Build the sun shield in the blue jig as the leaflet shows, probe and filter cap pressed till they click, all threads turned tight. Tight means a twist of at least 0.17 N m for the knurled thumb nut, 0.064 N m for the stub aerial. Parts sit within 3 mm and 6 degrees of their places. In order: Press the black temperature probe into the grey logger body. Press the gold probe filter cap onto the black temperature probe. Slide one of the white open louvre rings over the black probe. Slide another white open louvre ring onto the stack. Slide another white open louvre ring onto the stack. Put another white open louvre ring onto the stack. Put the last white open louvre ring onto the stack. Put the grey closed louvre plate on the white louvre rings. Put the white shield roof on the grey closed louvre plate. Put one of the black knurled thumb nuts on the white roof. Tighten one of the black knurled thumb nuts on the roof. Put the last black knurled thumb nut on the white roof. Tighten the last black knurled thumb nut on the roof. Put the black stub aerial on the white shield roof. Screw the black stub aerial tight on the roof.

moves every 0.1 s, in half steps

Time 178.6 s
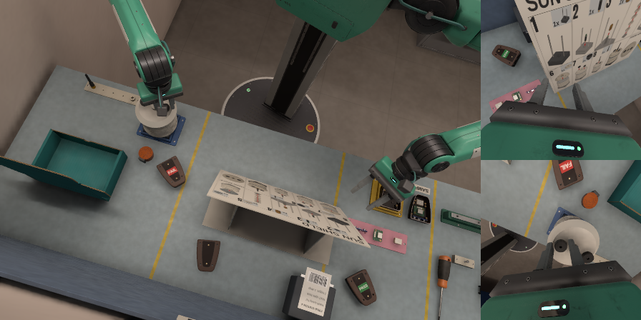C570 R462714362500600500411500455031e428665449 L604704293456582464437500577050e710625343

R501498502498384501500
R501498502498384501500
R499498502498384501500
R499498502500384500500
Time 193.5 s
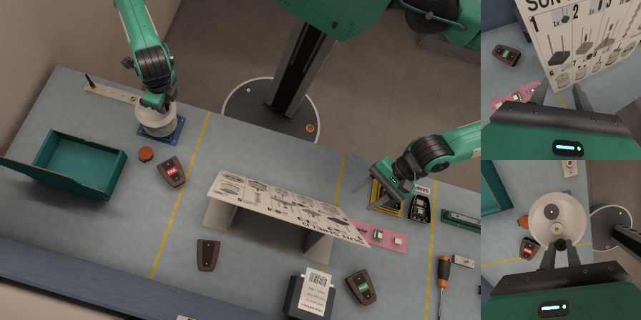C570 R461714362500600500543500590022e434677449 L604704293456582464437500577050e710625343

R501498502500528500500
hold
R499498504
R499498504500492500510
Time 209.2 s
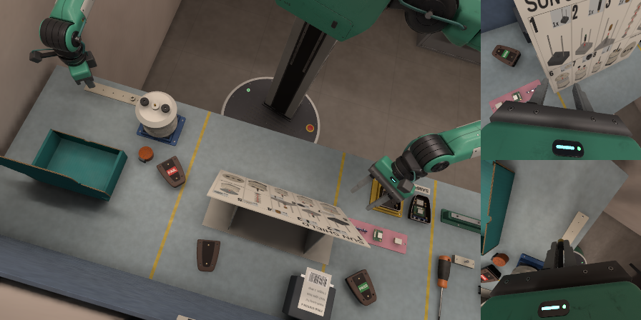C570 R402723385500600500459500591012e426662475 L603703293456582464437500577050e710625343

R564436425500468500500
R572440431500464500500
R580446439500462500500
R586456452500462500500
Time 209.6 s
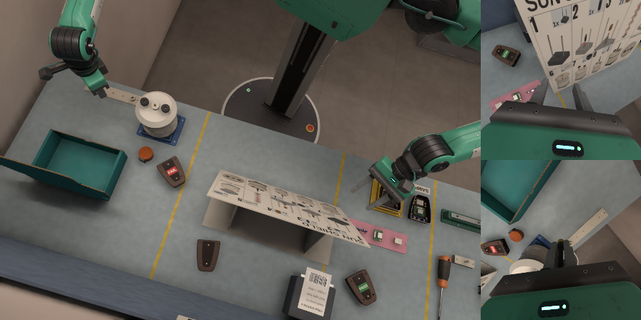C570 R417711370500600500437500578012e426662462 L603704293456582464437500577050e710625343

R592466465499460498500
R596476480499460498500
R599484490498460501500
R599490498498462501500
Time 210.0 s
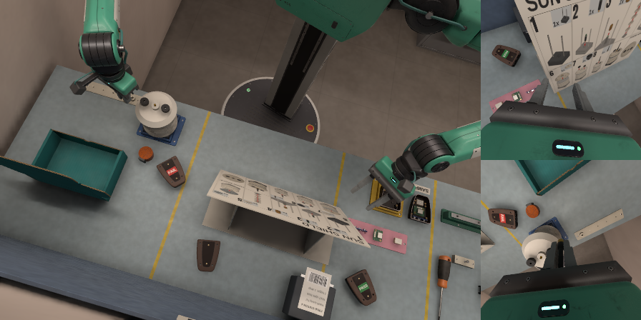C570 R437706364499600500418500557012e427663456 L604704293456582464437500577050e710624343

R595494506499464498500
R577498507501470498500
R554500507500480500500
R528500504500490500500
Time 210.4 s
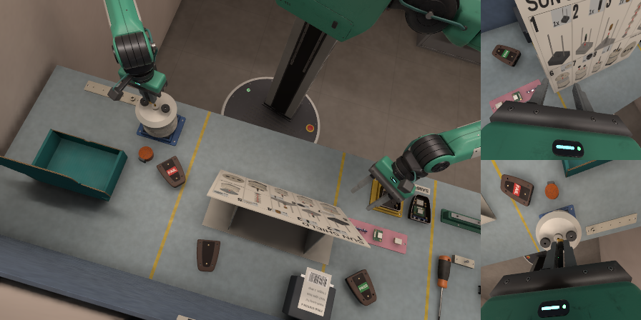C570 R453705365500600500408500538012e427665453 L604704293456582464437500577050e710625343

hold
R501498502
hold
hold
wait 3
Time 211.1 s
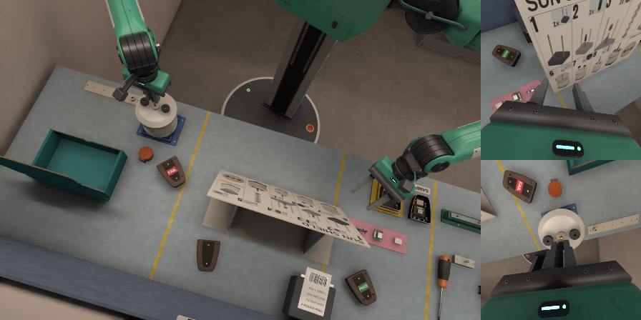C570 R454705365500600500407500537012e428665452 L604704293456582464437500577050e710625343

R499500504
hold
hold
hold
R500506500500498500500
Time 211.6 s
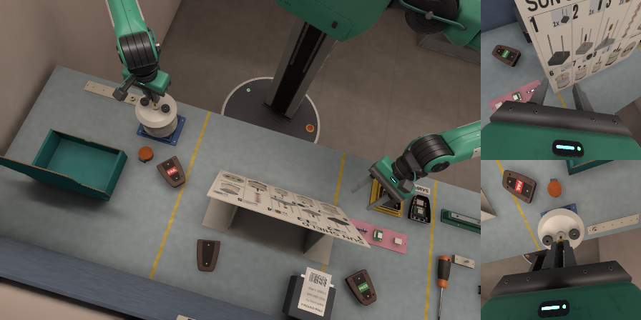C570 R454706365500600500407500537012e428665453 L604704293456582464437500577050e710625343

R498514499
R500516500
R501512502
R501512502
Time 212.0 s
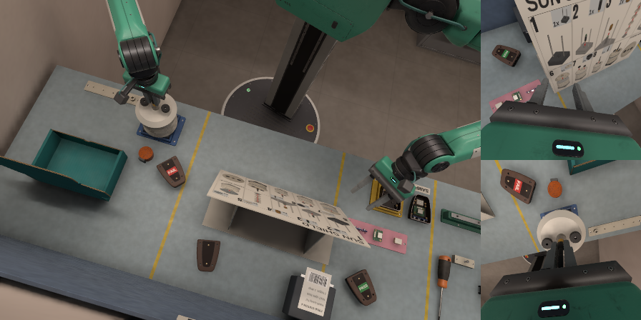C570 R454709364500600500407500536012e428666453 L604704293456582464437500577050e710625343

R499510502
R499506502
hold
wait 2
R501500502
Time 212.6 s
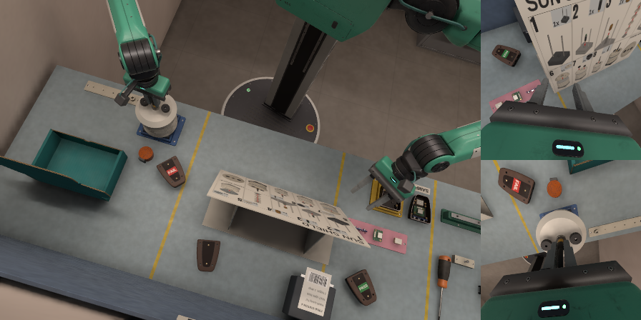C570 R454710364500600500407500536012e428666453 L604704293456582464437500577050e710625343

R501504502498506501500
R501504502500540500500
R501504502499576498500
R501504502499596498500
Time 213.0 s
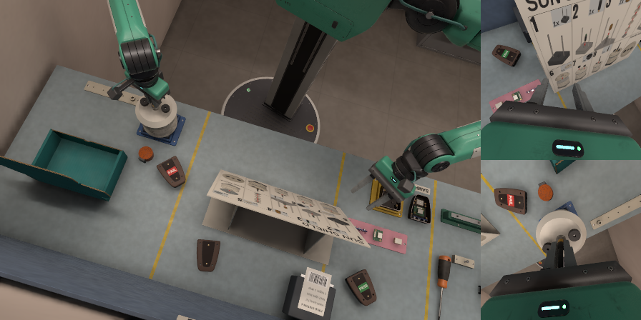C570 R454710364500600500425500566012e429668453 L604704293456582464437500577050e710625343

R501504504502600499500
R501504504502602499500
R501504504501602498500
R501504504501600498500
